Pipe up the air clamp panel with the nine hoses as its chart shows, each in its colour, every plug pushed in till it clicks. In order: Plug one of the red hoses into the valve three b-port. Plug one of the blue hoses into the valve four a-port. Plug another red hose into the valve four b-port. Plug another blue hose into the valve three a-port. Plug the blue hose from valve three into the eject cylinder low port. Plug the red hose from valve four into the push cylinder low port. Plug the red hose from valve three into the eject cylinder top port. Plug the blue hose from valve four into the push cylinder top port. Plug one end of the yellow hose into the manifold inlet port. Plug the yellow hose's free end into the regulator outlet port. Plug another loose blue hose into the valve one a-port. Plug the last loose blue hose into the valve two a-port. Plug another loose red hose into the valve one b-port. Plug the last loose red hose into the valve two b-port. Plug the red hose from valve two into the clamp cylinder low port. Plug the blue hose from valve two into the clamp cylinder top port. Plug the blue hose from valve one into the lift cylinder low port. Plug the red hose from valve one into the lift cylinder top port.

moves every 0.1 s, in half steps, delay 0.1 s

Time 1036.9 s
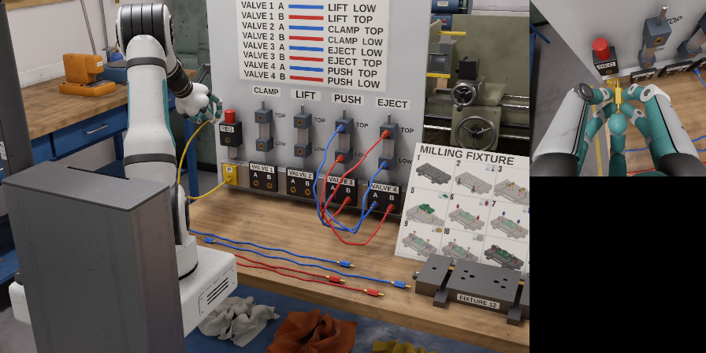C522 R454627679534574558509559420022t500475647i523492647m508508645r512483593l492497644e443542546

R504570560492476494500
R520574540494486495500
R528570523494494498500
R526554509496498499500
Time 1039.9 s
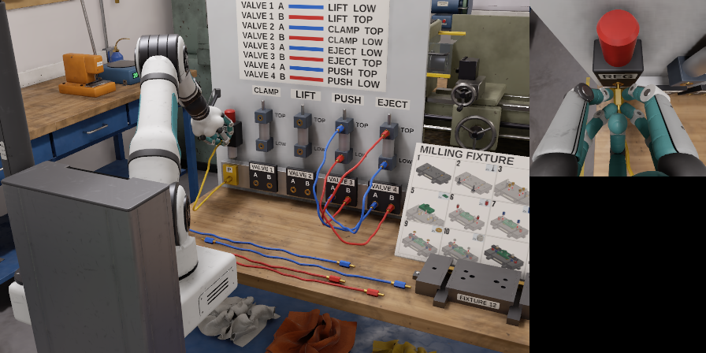C522 R461650696529578555523551417022t500475647i523492647m507509645r512483593l492499644e445560567

R509492514
R509492514
R509492514m492486491l515503491
R509492514l515501491
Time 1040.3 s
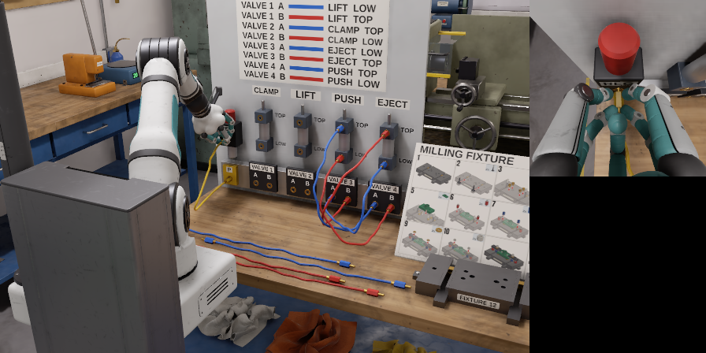C522 R461649698529578555522550417024t500475647i523492647m505513645r512483593l490502645e446562569

Rm494483490l516500491
Rm493485491l515502491
R509496511
hold
hold
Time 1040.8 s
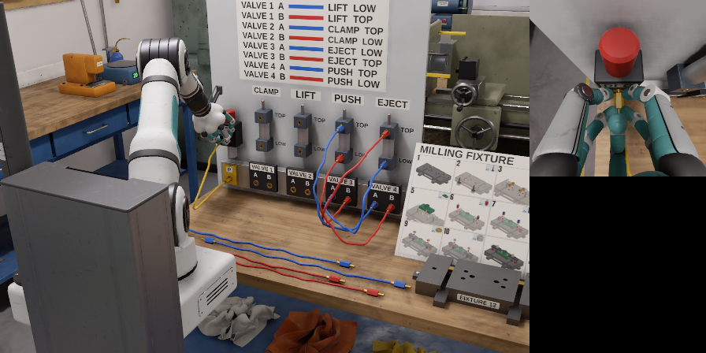C522 R462648698529578555522550416024t500475647i523492647m504515646r512483593l489503645e446563569

hold
R505498511
R503500512
R503498512
R505494511
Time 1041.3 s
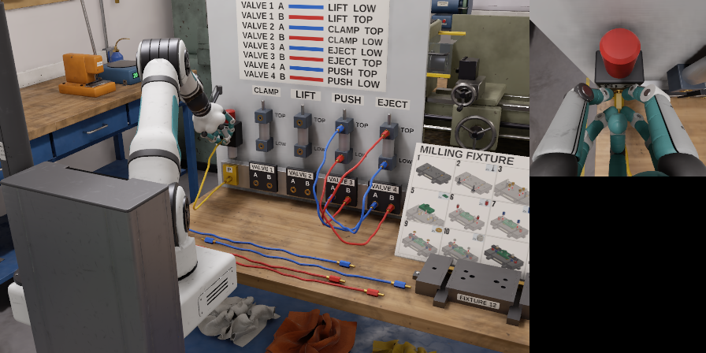C522 R461648699529578555522550416025t500475647i523492647m503515646r512483593l489504645e446563569

R507494510
R509494509
R510496507
R512498507
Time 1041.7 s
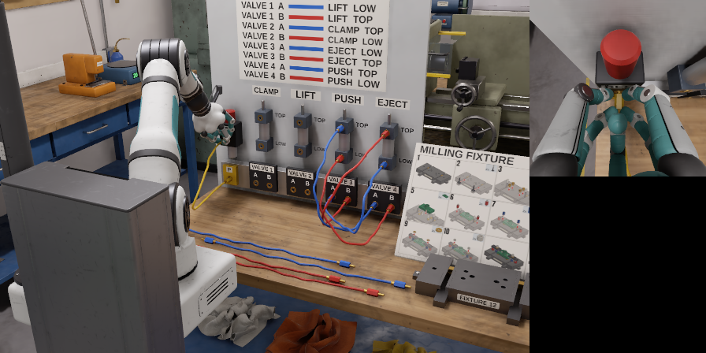C522 R462648699529578555522550416025t500475647i523493647m503515646r512483593l489504645e446563569

R510500507
R509502509
R506502509
R505500511
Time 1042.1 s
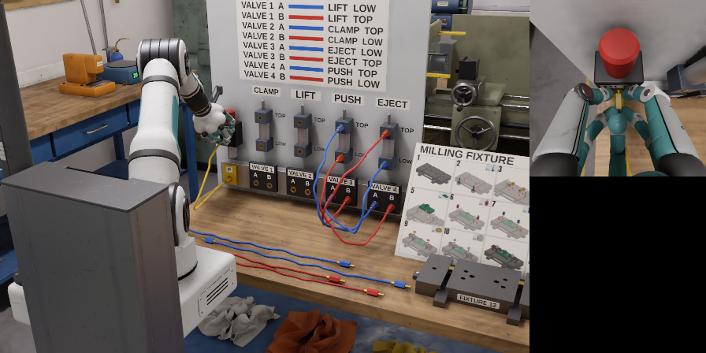C522 R462648699529578555522550416025t500475647i523493647m503515646r512483593l489504645e446563569

R505496511
R506494509
hold
hold
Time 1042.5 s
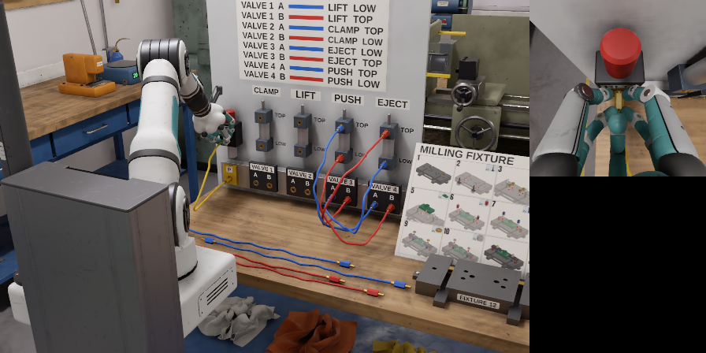C522 R462648699529578555522550416024t500475647i523493647m504515646r512483593l489503645e446563569

Rt500501499i502498500
Rt500502498i503497500
Ri504496501
Rt500499501i505495502
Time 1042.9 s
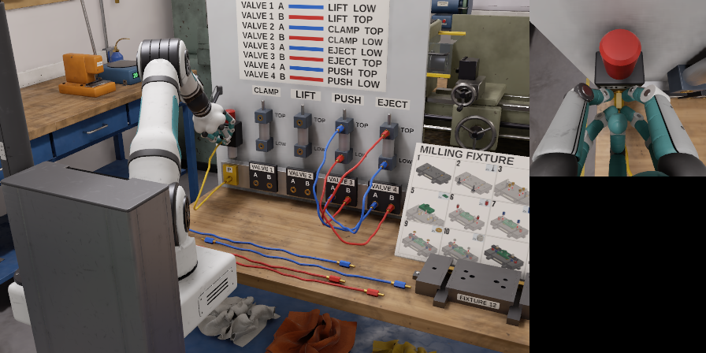C522 R462648699529578555522550417023t500477645i522493646m504514646r512483593l489503645e446563569

R510498507i506494503
R512498507
R511496508i501500501
R510492510i503500501
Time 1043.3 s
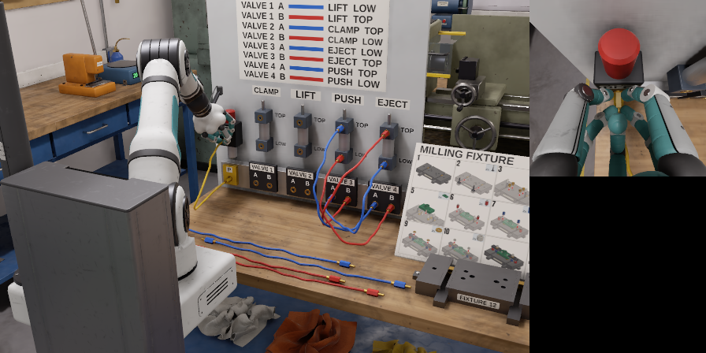C522 R462648699530578555522551417023t500476647i522492646m504513645r512483593l490502645e446563569

R507492510i504500502
R505492511t500499500i507498503
R502496511t500499499i509497503
R502498511i510495503
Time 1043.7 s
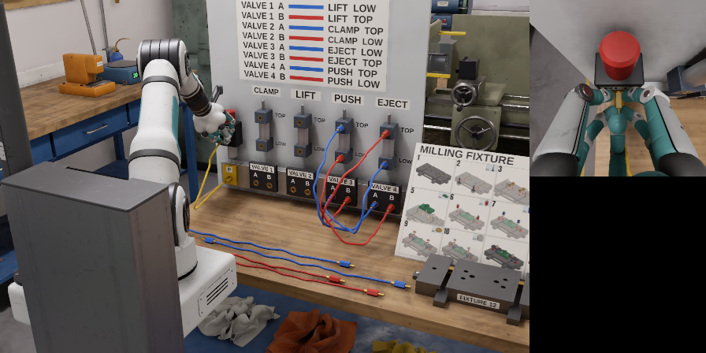C522 R462648699529578555522550416023t500477646i522495646m504514646r512483593l489503645e446563569

R503502510i511492503
R506504509t500499501i501496500
R510504507i500495499
R511502508i499493499
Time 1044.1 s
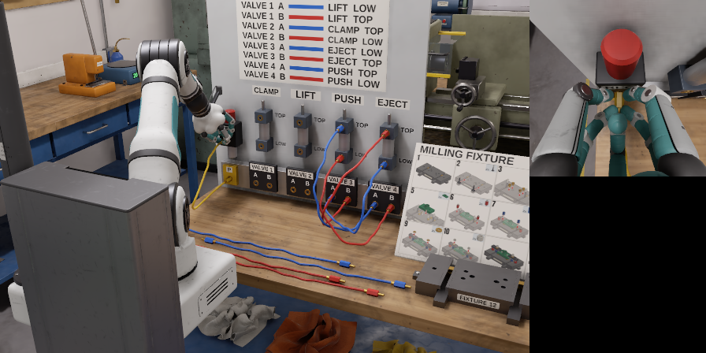C522 R462648699530578555522551417024t500476646i523494646m505514646r512483593l490502645e446563570

R510498507t500500501i500492501
R509494509i503491503
Rt500500501i505491504
hold
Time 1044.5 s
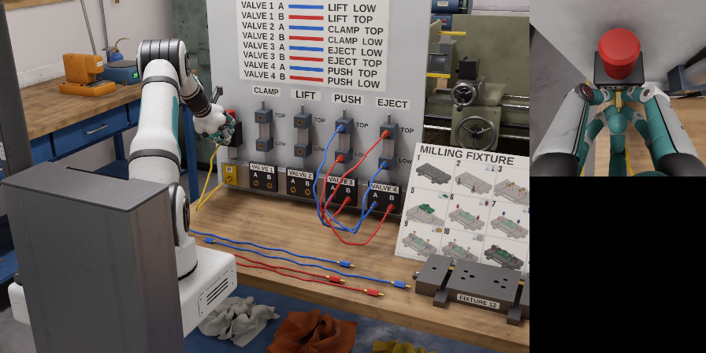C522 R462649699530578555522551417023t500477646i521493646m505513646r512483593l490502645e446563569

hold
hold
R502498501
R498500493
R495502489t500499500i502501499
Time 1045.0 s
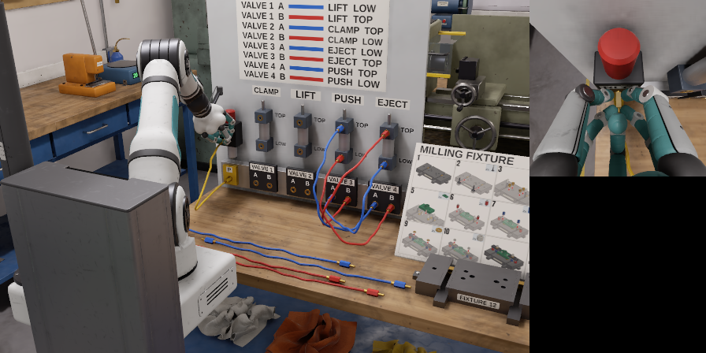C522 R462649699530578555522551417022t500477647i522492647m505512645r512483593l490501645e446563569

R497502488i502504498m491489492l512506491
R497500490i502507498m490491492l511508492
Ri500502500l510509492
Ri499499501m489493493
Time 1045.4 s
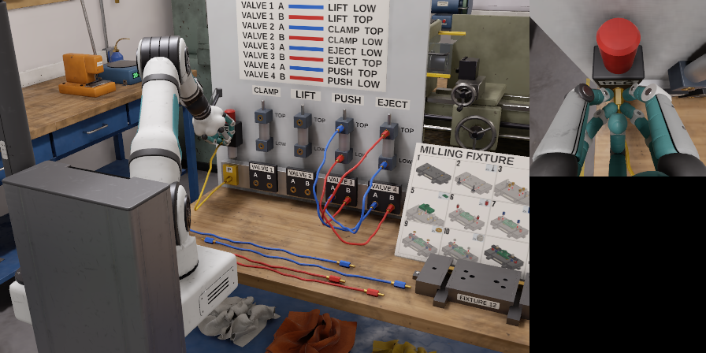C522 R462650698529578556522551417022t500476647i524494646m508509645r512483593l493497644e446561568

hold
Rm502503499l496499500
Rm505506500l492497501
R499498492m505507500
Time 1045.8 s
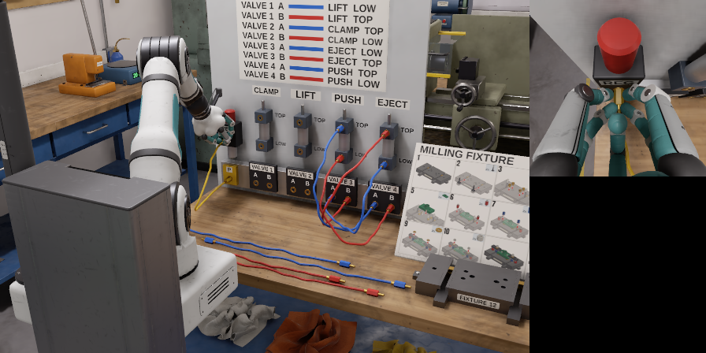C522 R461650698529578556523551417022t500476647i523493647m508509645r512483593l492497644e446561568

Rl492497500
Rm499500501l498500501
R501498498m497497501l501501501
Rm496496501
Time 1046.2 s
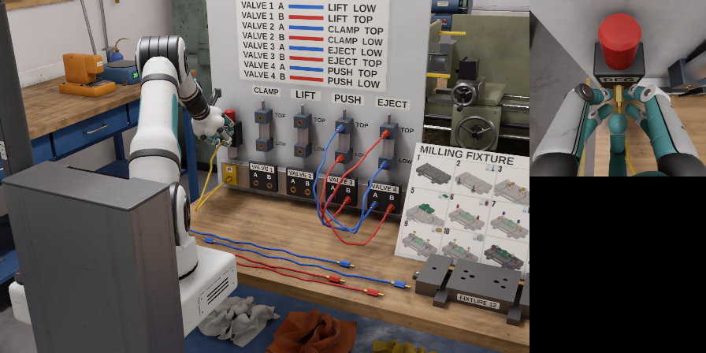C522 R461650697529578556523551417027t500476647i523493647m512515645r512483593l484494645e445561568

Rl502501501
hold
hold
R500490493
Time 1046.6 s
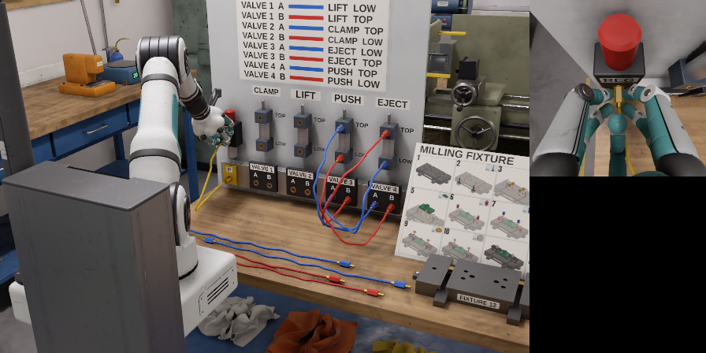C522 R461650697529578556523551417024t500476647i523493647m509512646r512483593l486496647e445561568

R497480488
R491466481
R487456471500498500500
R476464445498492496500
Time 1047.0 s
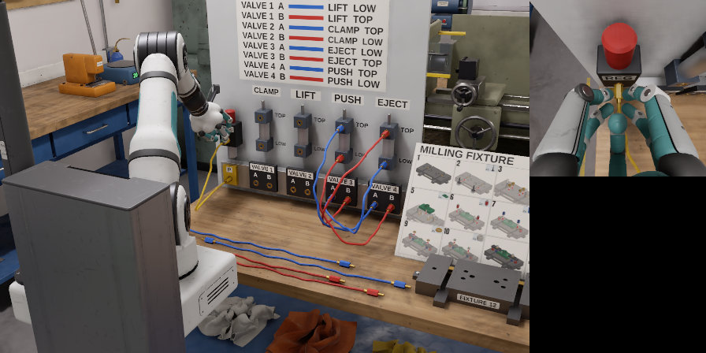C522 R460645695529578556523551417024t500476647i523493647m509511646r512483593l486496647e445558566

R462474420496484492500
R454488400497472488500
R456498394501460486500
R461510397502452487500
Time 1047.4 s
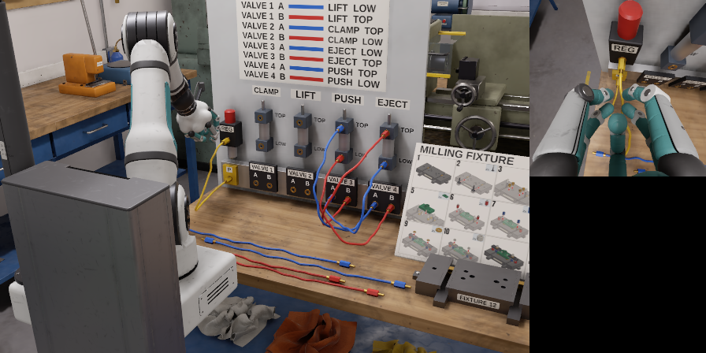C522 R451641678526577559539548421024t500476647i523493647m509511646r512483593l486496647e443547553

R467518406502448487500
R473526416501448488500
R476532421500448493500
R481538424501448496500
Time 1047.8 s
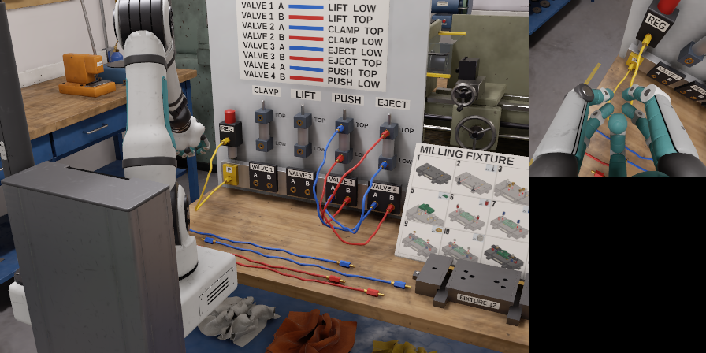C522 R444645659509574567569544443024t500476647i523493647m509511646r512483593l486496647e444537537

R485544429504448498500
R487552433504448501500
R489558437505448504500
R495562446502448507500
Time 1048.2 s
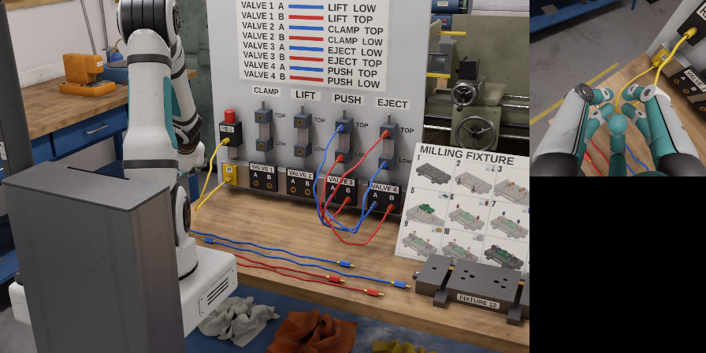C522 R440655644484572568586544474024t500476647i523493647m509511646r512483593l486496647e448535532

R499568454499448512500
R505576466494450518500
R511580478493452522500
R518582496495456521500
